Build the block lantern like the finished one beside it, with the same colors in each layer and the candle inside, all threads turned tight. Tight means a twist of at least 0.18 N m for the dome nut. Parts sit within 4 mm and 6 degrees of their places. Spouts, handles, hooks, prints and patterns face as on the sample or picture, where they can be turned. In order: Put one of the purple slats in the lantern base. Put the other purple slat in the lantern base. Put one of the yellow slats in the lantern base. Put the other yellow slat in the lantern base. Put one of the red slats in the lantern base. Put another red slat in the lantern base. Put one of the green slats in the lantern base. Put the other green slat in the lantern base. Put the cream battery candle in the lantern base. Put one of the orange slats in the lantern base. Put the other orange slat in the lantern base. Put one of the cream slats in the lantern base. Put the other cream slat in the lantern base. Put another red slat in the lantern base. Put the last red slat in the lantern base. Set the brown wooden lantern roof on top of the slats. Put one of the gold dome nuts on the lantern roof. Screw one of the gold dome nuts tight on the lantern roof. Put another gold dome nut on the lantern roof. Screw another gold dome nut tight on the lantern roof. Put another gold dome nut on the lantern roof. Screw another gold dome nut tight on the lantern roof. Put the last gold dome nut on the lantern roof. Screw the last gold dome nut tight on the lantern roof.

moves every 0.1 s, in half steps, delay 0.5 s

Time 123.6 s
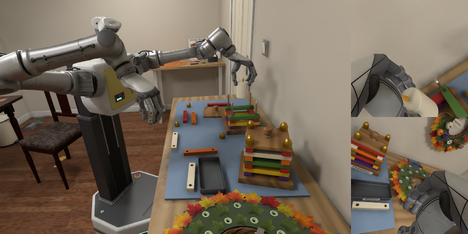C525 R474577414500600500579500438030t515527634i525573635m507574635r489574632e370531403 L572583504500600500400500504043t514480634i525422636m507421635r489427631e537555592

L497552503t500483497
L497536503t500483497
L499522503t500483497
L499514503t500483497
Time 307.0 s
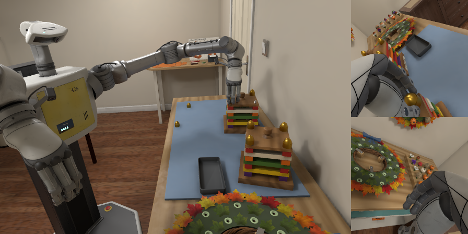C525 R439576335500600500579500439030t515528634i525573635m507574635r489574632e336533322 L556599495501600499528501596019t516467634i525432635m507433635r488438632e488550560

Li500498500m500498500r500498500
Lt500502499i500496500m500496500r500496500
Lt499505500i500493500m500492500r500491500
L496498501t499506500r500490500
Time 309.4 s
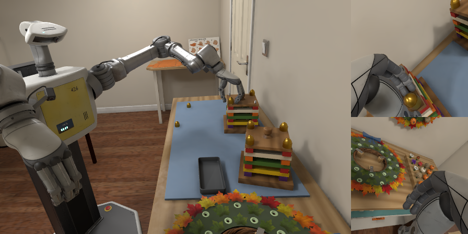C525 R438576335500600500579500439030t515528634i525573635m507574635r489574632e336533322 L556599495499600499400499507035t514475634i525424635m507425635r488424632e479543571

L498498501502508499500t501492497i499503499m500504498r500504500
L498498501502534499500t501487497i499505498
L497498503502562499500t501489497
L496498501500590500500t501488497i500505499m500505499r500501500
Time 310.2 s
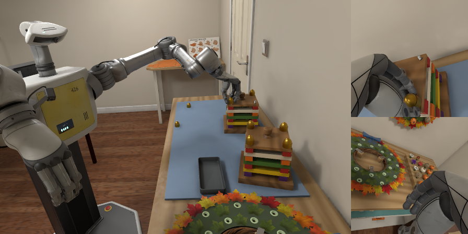C525 R438576335500600500579500439030t515528634i525573635m507574635r489574632e336533322 L556599494500600500403500476020t515468634i524433635m507432635r488437631e483543566

L499498503499594498500t501485496
L498498501499594498500t501485495e527524475
L498498501498596501500t501485495m500506497
L498498501499602503500t501485495i499508497
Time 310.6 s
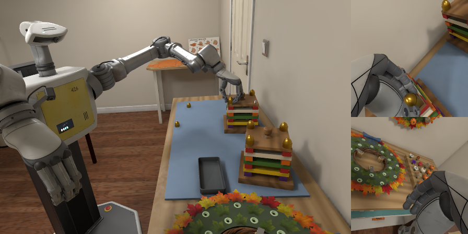C525 R438576335500600500579500439030t515528634i525573635m507574635r489574632e336533322 L556599495499600501410499544019t516468634i525433635m507432636r488437631e477543574

L497496499499608503500t500485496
L497496499499602503500t500486496i499509497
L497496499501588502500t500487497i499508498
L496496499501562502500t500494498i500503499m500503499
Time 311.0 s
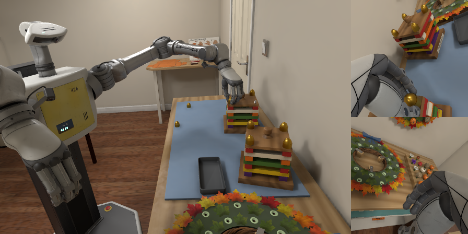C525 R438576335500600500579500439030t515528634i525573635m507574635r489574632e336533322 L556599495501600501469499595019t516468634i524432635m506433636r488437631e480546571

L496496499501534502500t500500499i500499500m500499500
L496496499500514500500t500500499r500499500
Lt500500499i500499500m500499500
Lt500500501i500499500m500499500r500498500
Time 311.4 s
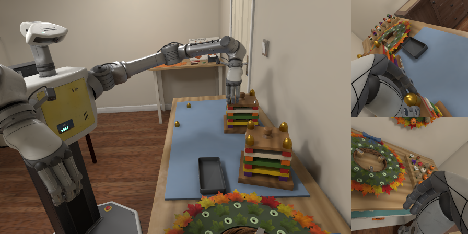C525 R439577335500600500579500439030t515528634i525573635m507574635r489574632e336533322 L556599495500600499533500594019t516468634i524432635m506433635r488437631e489551558

Lt500501500i500498500m500498500r500497500
Lt499505500i500494500m500493500r500493500
Lt499506500i500494500m500493500r500490500
Lr500490500
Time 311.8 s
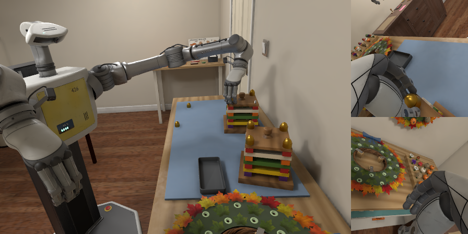C525 R439576335500600500579500439030t515528634i525573635m507574635r489574632e335533322 L556599495500600499554501584023t515470633i525431635m506431636r488437631e494554549

L496498501500496500500t500501501
L496498501500484500500i500499500
L498500501502464499500t500499500e484490533
L498498501502432499500
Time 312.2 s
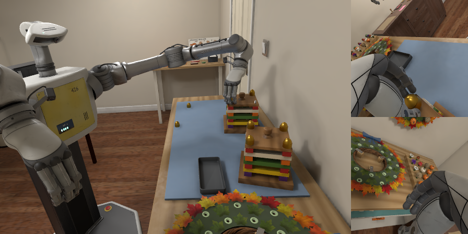C525 R439576335500600500579500439030t515528634i525573635m507574635r489574632e335533322 L556599494500600499554501584031t515473633i525427635m506427636r488431631e494554548

L498496501500408500500
L497498503497398499500e447470583
L496498501497398497500
L496498499497400499500
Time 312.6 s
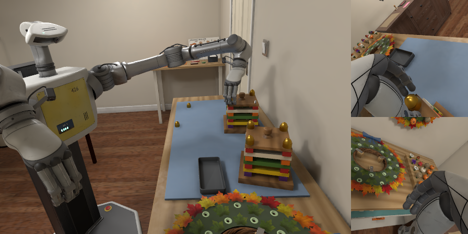C525 R439577335500600500579500439030t515528634i525573635m507574635r489574632e335533322 L556599494500600500546500589036t514476634i525424635m506424636r488423631e493553550

L497498499497404499500
L499496498499406496500
L497496497499408496500
L497498499499404498500
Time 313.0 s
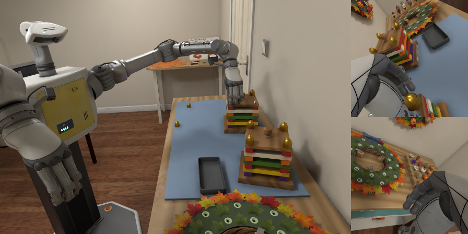C525 R438576335500600500579500439030t515528634i525573635m507574635r489574632e335533322 L556599495499600501481498598036t514475634i525424635m506424636r488423631e484548566

L497498499499400498500t500499500m501502500r500501500
L499498498499398498500t501496500i500503500m501505500r500505500e538506452
L499498498501398497500t501492500i500507500m500508500r500508500
L500496500501412497500t502490500i500510500r500505500
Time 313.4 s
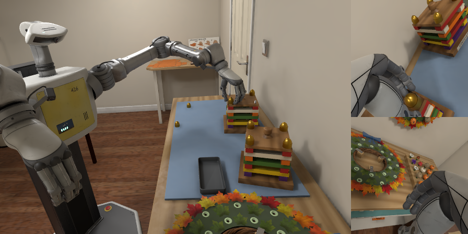C525 R439576335500600500579500439030t515528634i525573635m507574635r489574632e336533322 L556599495499600501416499555036t514475634i525424635m506424636r488423631e476543575

L498496501502434499500t501496500i500504500m500506499r500505500e533498445
L498496501502462499500t500502500i500504500m500504500r500505500
Lt500495498i500502499m500502499r500506500
L498498501503516501500t501488497i499505498m500504498
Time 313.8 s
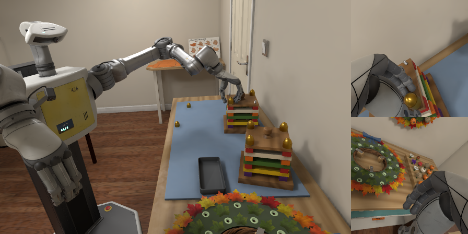C525 R439576335500600500579500439030t515528634i525573635m507574635r489574632e336533322 L556599495499600499400499493031t515473634i525425635m507427636r488426631e480544571

L496498501503542501500t502483496i499507498m500505498
L497498503500572500500t501484496i499507498m500505498
L499498503500596500500t501484496i499508498m500506498
L499498503498610501500t501485495m500507497
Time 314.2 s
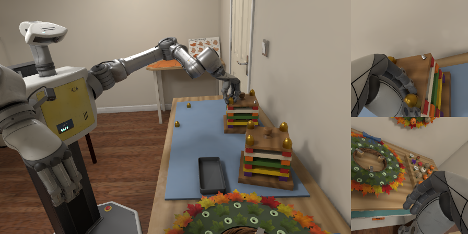C525 R439577335500600500579500439030t515528634i525573635m507574635r489574632e336533322 L556599494500600499411500453022t515470634i525432635m507432636r488434631e486544561

L499498503498614501500t501485495e469490537
L498498501497606499500t501485495
L498498501497598499500t501485496
L499498503498594501500t501485496
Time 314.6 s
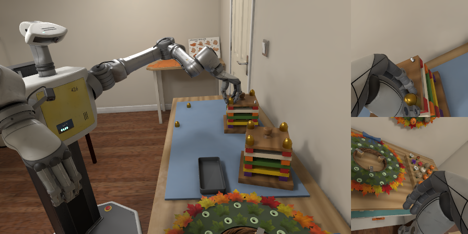C525 R438577335500600500579500439030t515528634i525573635m507574635r489574632e335533322 L556599494499600501400499491019t516467634i525433635m507432636r488436631e483544567

L500498500498596501500t501485496e531532469
L500498500498598501500t501485496
L498498501498604501500t501484495m499506498
L497498499498608501500t500484495
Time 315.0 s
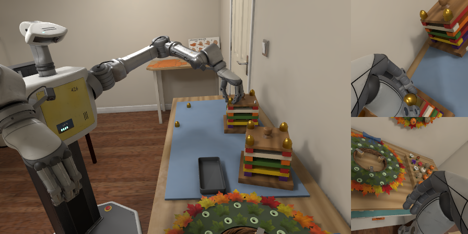C525 R438576335500600500579500439030t515528634i525573635m507574635r489574632e336533322 L556599494499600501424499565019t516467634i525433635m507432635r488436631e476543575

L497496499498596501500t500485495
L497496499501578502500t500489497i499506498m500504498
L497496497503550501500t500497499i500502499m500501499e528506430
L495496498503526501500t500501500i500499500m501500500
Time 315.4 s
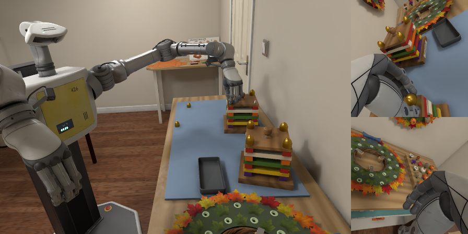C525 R438576335500600500579500439030t515528634i525573635m507574635r489574632e336533322 L556599495500600500496500600019t516467634i525433635m507432635r488436631e484550566

Lm500499500r500499500
L497498499500502500500i500499500r500498500
Lt500499500i500498500m500498500r500498500
Lt500502500i500496500m500496500r500496500
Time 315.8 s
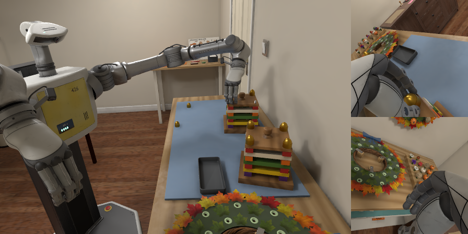C525 R439577335500600500579500439030t515528634i525573635m507574635r489574632e336533322 L556599495500600499548500588019t516467634i525433635m506432635r488436631e492554553

Lt499506499i500493500m500493500r500491500
Lt499507499i500494500r500490500
L496498501t499504500r500492500
Lt500501501
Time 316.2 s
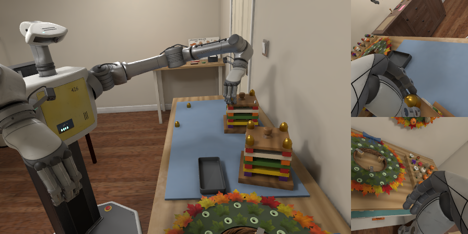C525 R438576335500600500579500439030t515528634i525573635m507574635r489574632e335533322 L556599495500600500554500584023t515470634i525431635m506430635r488435631e494554548

L496498501500490500500
L498498501500476500500t500499500i500499500
L499498503500448500500
L498498501500418500500e458478579
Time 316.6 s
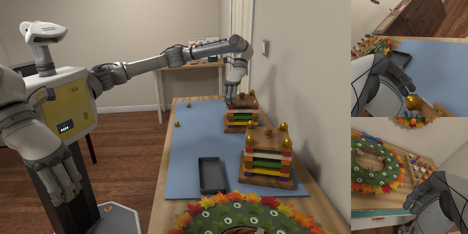C525 R439577335500600500579500439030t515528634i525573635m507574635r489574632e335533322 L556599494500600500554500584036t514476633i525425635m506424635r488425631e494554548

L497496503499400498500
L497496503499396498500
L496498501497400499500
L497498499497404497500
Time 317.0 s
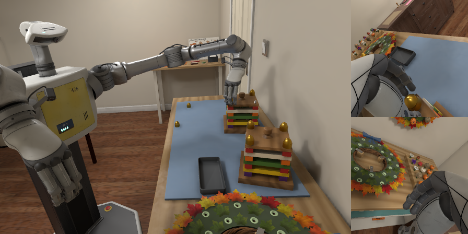C525 R439577335500600500579500439030t515528634i525573635m507574635r489574632e335533322 L556599494500600501536500593036t514476634i525423635m506423635r488423631e491553555

L499498498499406496500
L497498497499406498500
L497498497499404498500
L498498501499402496500e515500482
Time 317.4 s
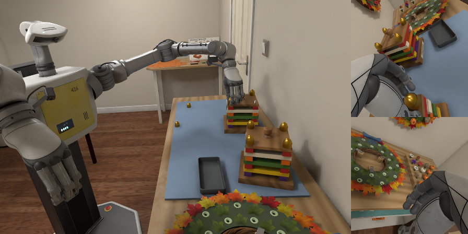C525 R438576335500600500579500439030t515528634i525573635m507574635r489574632e335533322 L556599495499600502471498596036t514475634i525423635m506423635r488423631e482548568

L500498500499400496500t500497500i500502500m500503500r501503500
L500496500501396497500t501494500i500505500m500507500r501507500
L500498500502404499500t501491500i500508500m500509500r500509500
L500496500502424499500t501494500i500510500m500506500r500505500
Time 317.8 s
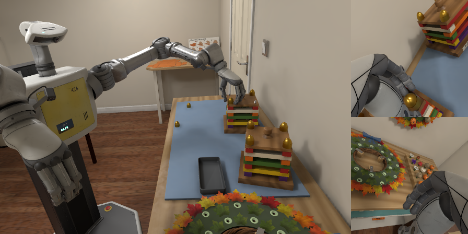C525 R438576335500600500579500439030t515528634i525573635m507574635r489574632e336533322 L556599494498600501412498547036t514475634i525423635m506423635r488423631e476545575

L498496501502448499500t500501500i500504500m500505500r500505500
L496498501502474499500t500500499i500501500m500501499
L496498501502502499500t501493498i499501499m500502498r500505500
L496498501502530499500t501487497i499506498m500504498e490494514
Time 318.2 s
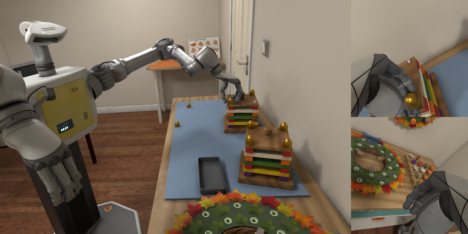C525 R438576335500600500579500439030t515528634i525573635m507574635r489574632e336533322 L556599495500600499401499483028t515471634i525427635m506428636r489428631e481545569

L498498501500556500500t501483495i499509497m500506498
L498496501500586500500t501485495
L499498503500604500500t501486496
L498498501500612500500t501486496
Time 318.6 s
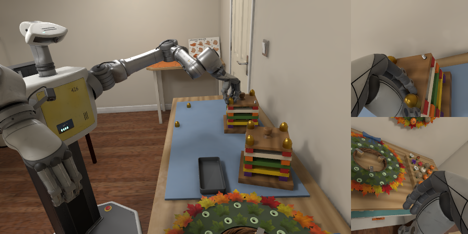C525 R439577335500600500579500439030t515528634i525573635m507574635r489574632e336533322 L556599494500600499411500455021t515469634i525432635m506432635r489435632e486547561

L498496501498610501500t501486496e476492528
L498496501497602499500t501486496
L498498501497596499500t500486496
L500496500498596501500t500486496m500506498
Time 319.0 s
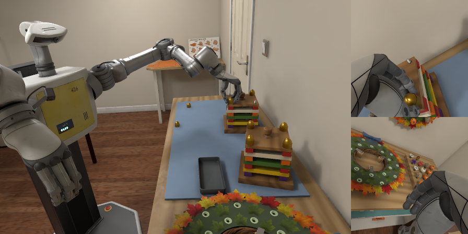C525 R438576335500600500579500439030t515528634i525573635m507574635r489574632e336533322 L556599494499600500400499501018t516466633i525433635m506432635r489437631e482546569

L500496500498596501500t500486496e542534457
L497496499498602501500t500486496
L497496499500608500500t500485496
L497496499500602500500t500485496
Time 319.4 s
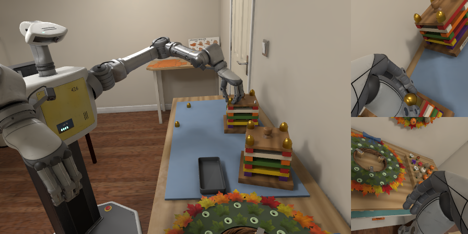C525 R439576335500600500579500439030t515528634i525573635m507574635r489574632e336533322 L556599495500600501436499577018t516467633i525433635m506432635r489437631e477545575

L496496499501588502500t500486496i499507498
L495496498501562502500t500493498i499503499m500503499
L495496498503536501500t500501500i499500500m500500499e523500445
L496496499503516501500i500499500m500499500r500499500
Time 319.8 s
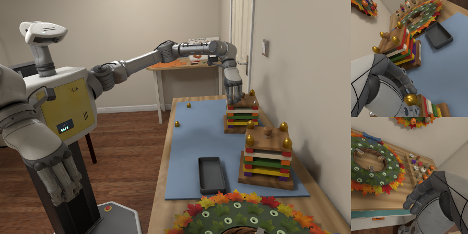C525 R439576335500600500579500439030t515528634i525573635m507574635r489574632e336533322 L556599495501600500507500600018t516467634i525433635m506432635r489437631e486552564

Lm500499500
Lt500500499i501499500m500499500r500498500
Li500498500m500498500r500498500
Lt499504499i500494500m500494500r500494500
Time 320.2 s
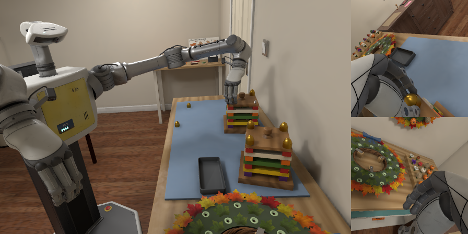C525 R439576335500600500579500439030t515528634i525573635m507574635r489574632e336533322 L556599495500600499552501585020t515468634i525433635m506432635r489437631e493555550

Lt499506500i500493500m500493500r500490500
Lr500490500
L496498501500496500500t500502501r500493500
L498498501500484500500m501499500
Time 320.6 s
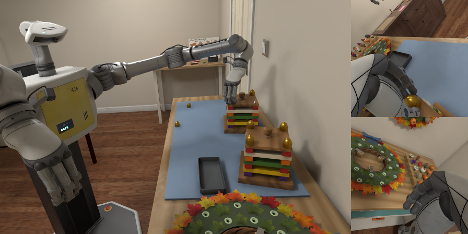C525 R439576335500600500579500439030t515528634i525573635m507574635r489574632e335533322 L556599494500600500554500584024t515470634i525431635m506430635r489435631e494554548

L498500501500464500500
L498498501500430500500
L497498503499404498500i499499501e451476592
L497496503499392498500
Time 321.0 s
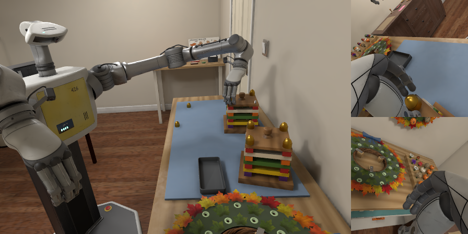C525 R438577335500600500579500439030t515528634i525573635m507574635r489574632e335533322 L556599494500600500553500585036t514476634i525424635m506423635r489424632e494554549

L497498503499390498500
L497498499497396499500
L497498497497402497500
L497498497497404497500
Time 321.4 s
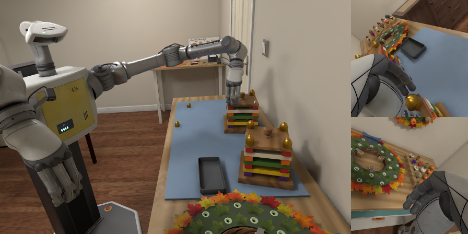C525 R439577335500600500579500439030t515528634i525573635m507574635r489574632e335533322 L556599494499600501518499598036t514475634i525424635m507423635r489423632e490554557

L496498499499404498500
L498498501499402498500t501496500i500505500m500503500r500504500
L498500501499396498500t501493500i500508500m500507500r500507500e529504464
L499498498501404497500t502490500m500510500r500510500
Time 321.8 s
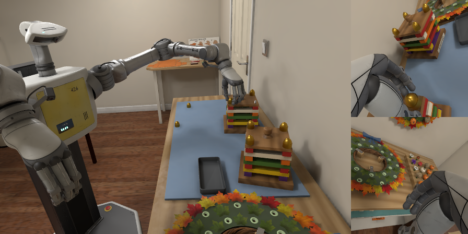C525 R438576335500600500579500439030t515528634i525573635m507574635r489574632e336533322 L556599495499600501443498582037t514475634i524423636m507423635r489423632e479547573

L500496500501424497500t501496500i500507499m500505500r500506500
L498498501502450499500t500501500m500505500r500505500
L499498503502478499500t500495498m500502499r500505500
L497498503502506499500t501487496i499505498m499503498
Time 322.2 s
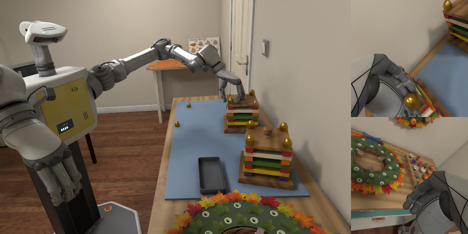C525 R438576335500600500579500439030t515528634i525573635m507574635r489574632e336533322 L556599495499600499401499514029t515472634i524428636m507426635r489427632e479546572

L497498503502530499500t501483495i499509497m499505497
L496498501500556500500t501484496
L497498503500582500500t501485496
L499498503500598500500t501486496e469488537
